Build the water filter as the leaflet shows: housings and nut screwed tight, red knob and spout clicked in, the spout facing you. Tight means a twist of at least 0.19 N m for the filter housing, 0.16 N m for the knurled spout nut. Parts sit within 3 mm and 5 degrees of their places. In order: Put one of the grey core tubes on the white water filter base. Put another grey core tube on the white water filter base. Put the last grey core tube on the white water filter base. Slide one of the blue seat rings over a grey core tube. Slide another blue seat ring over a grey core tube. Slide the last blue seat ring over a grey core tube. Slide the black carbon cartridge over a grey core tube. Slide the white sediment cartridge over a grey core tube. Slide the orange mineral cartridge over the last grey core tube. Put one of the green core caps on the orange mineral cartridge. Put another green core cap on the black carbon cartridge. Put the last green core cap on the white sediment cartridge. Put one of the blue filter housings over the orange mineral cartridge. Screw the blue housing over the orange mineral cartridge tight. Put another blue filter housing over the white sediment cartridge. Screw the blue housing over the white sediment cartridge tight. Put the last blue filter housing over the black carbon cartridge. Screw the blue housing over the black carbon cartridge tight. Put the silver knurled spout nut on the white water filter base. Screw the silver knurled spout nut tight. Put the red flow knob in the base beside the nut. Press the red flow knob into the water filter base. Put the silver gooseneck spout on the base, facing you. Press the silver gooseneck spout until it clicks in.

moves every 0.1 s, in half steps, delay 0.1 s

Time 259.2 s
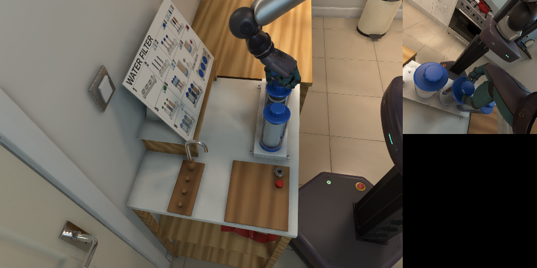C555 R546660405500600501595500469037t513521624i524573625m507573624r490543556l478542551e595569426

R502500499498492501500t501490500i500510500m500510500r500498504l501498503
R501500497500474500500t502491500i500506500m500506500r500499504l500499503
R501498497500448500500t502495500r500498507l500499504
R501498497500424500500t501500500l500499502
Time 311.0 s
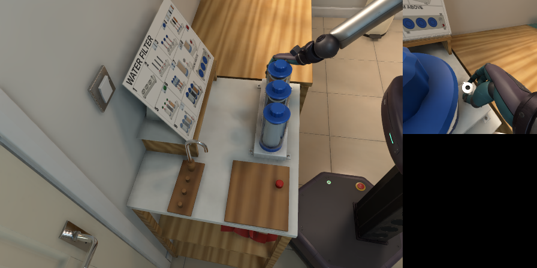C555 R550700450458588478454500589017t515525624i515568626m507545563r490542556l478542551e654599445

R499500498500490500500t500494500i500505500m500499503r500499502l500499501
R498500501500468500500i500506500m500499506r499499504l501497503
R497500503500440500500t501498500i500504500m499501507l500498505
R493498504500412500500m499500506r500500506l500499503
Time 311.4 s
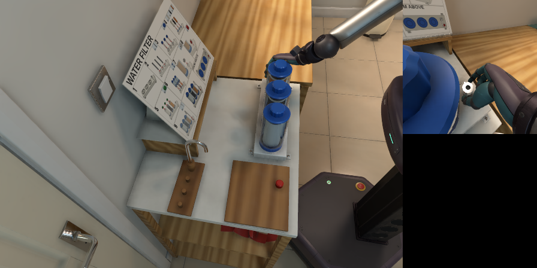C555 R550700450460588475447500585025t514519624i515574626m507543567r490540559l479539553e654599446

R493498504500390500500m500500505r500500505l500500502
R493498504500378500500m500500504r500500504l501500502
R492498503500374500500m500500503e415518518
R494498500500372500500r500500502
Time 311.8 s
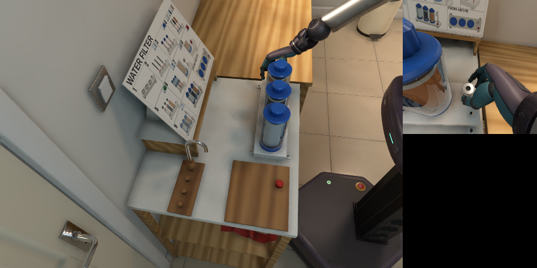C555 R549700450482588457407500538025t515519624i515575625m506544573r490540565l479539557e648594446

R491498499500372500500l500500502
R492498496500370500500
R491498492500372500500l500500502
R492498490499372498500
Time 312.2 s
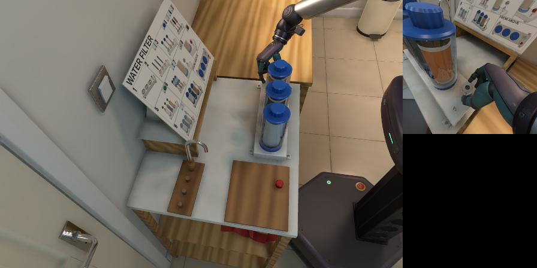C555 R549700451516589457407499464025t515519624i515575625m506543574r490540566l479539559e629602449

R494498487499376498500t500505500i500495500
R496498489499386498500
R496496489499408498500i500495500
R499498492499436498500t500504500i500495500
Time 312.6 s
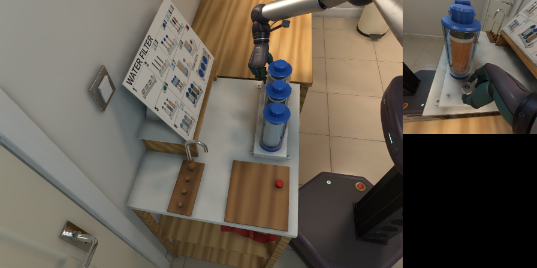C555 R549700450541589478453500412019t515523624i516571626m506543574r490540566l479539560e604612445

R500498494500464500500i500495500
R501500497500490500500t500503500i500494500
R502498499500516500500t500501500i500497499
R503498501500546500500t500507498i501491497m500500498r500500498l500500499
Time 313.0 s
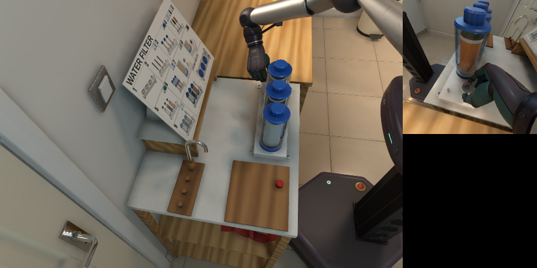C555 R548700450545588487472500404016t515525624i515568626m506543574r490540566l479539560e595614442

R506500504500574500500t501514496i502485495m500500497r500500497l501500497
R508500506500598500500t501517496i502483495e618470537
R508498506500612500500t502516496m500500497r500500497
R510498505500620500500m500500497r500500497l501500497
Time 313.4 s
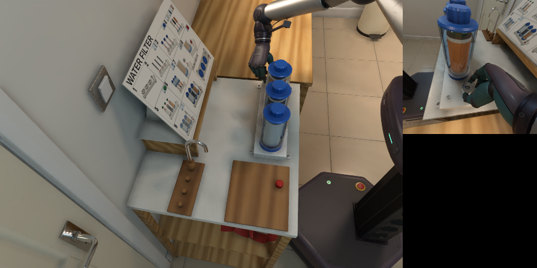C555 R549700450536588469434500425014t515527624i516567625m506543571r490540564l479539557e606611446

R511498503501624502500m500500497
R513498500501626502500m500500497r500500497
R512498498501626502500m500500497r500500497l500500498
R511498496498624501500
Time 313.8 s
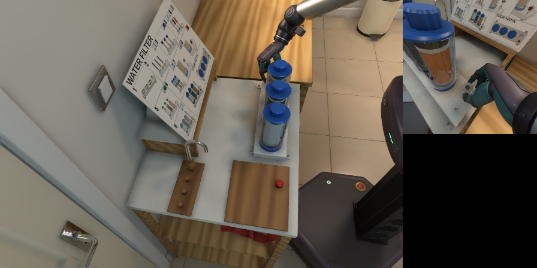C555 R549700450506588454401500487014t515526624i515567625m506544568r490540560l480539554e630601449

R511498494498624501500m500500497r500501497l500501498
R510498492501624502500
R510498492502618499500
R508498491502606499500m500501498r499501499l500501499
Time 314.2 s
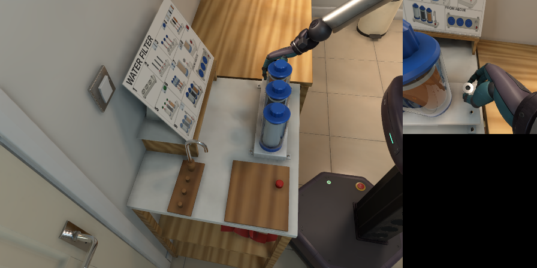C555 R550700450473588461417500556014t514526624i515566625m506544564r491541557l479540552e648594446

R506500492500586500500t502509498i501491498m500501499r500501500
R504498492500560500500t500501500i500499500m500500501r500500501l500500501
R503498495500536500500t500498500i500502500r500499500l500499501
R501498496502514499500t500495500i500503500r500499500
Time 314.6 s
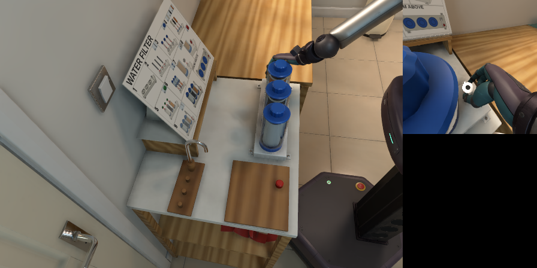C555 R550700450458588478453500588016t514526624i515568626m506544564r491541558l479541552e654599445

R499500498502492499500t500494500i500505500m500499502r500500501l500500501
R498500501502470499500t501495500i500505500m500499505r500500504l500500502
R495500504500442500500m500500506r500499504l500499505
R494498506501414502500m500500506r500500506
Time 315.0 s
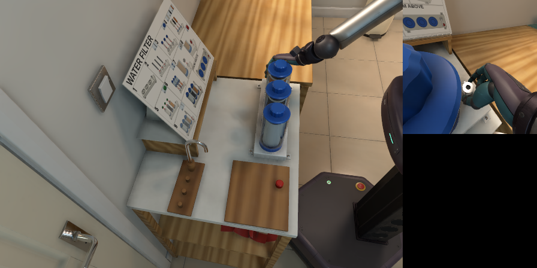C555 R550700450460588476448500586023t514520624i515574625m506543568r491540560l478540554e654599446

R494498506501392502500m500501505l500500503
R496498506500380500500r499501503l501500502e438492510
R494498502500374500500r500500502
R492498501500372500500l500500502
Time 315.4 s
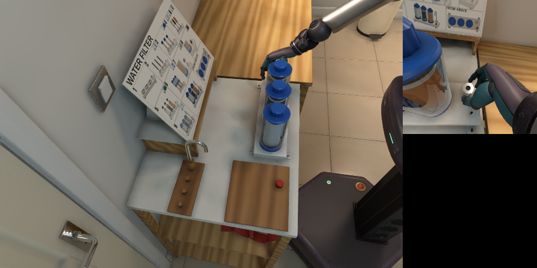C555 R549700450481588457408499540025t515519624i515575625m506544574r490540565l479539558e648595446

R491498499500372500500r500500501l500500501
R492498496499372498500l500500501
R491498492499372498500
R492498490499370498500
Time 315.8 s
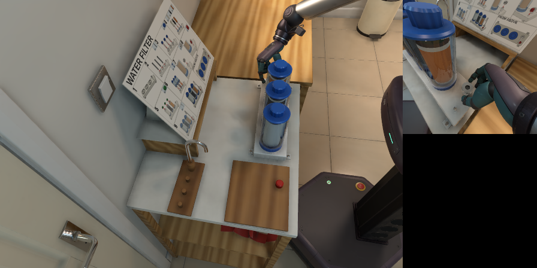C555 R549700451515589456406499466025t515519624i515575625m506544574r490540566l479539559e630602449

R492498490500374500500t500504500i500495500
R494498489500386500500
R496496489500406500500t500504500i500495500
R499496490499432498500t500503500i500495500
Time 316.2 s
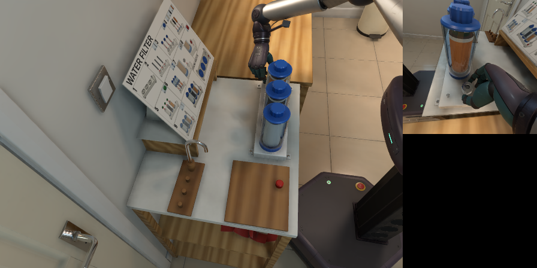C555 R549700450540589477451500413020t515522624i515571625m506544574r490540566l479539560e604612446

R500498494499460498500t500503500i500495500
R501500496499480498500t500503501i500499500
Rt500504500
Ri501493498
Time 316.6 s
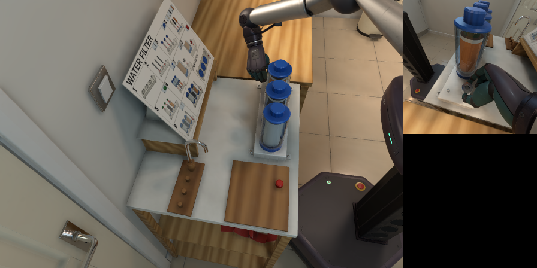C555 R548700450545588487474499403017t515525625i515569626m506544574r490540566l479539560e594615442

Rt501509497i502486496m500500497r500500497l500500498
Rt501515495i502480494l501500497
Rm500500497r500500497
Rm500500497r500500497l501501497
R504498499501512502500i503483495m500500497r500500497
